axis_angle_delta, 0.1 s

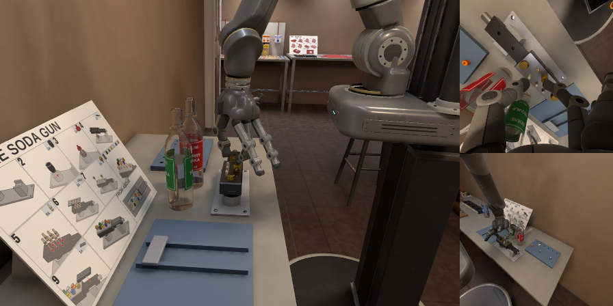R 416 133 134, 5 -4 -100, -79 61 -6, 25, tips 0 -25 176, 30 124 157, 0 23 178, -30 124 157. Base. Camera 298 879 451, 15 -91 -39, -98 -17 2

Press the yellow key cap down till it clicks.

position: 0.0 0.0 -0.6; rotation: -0.24 -0.97 0.01 0.6; gripper: 2.5; thumb: 0.0 0.0 0.0; index: 0.0 0.0 0.0; middle: 0.0 0.0 0.0; ring: 0.0 0.0 0.0
base: 0.0 0.0 0.0
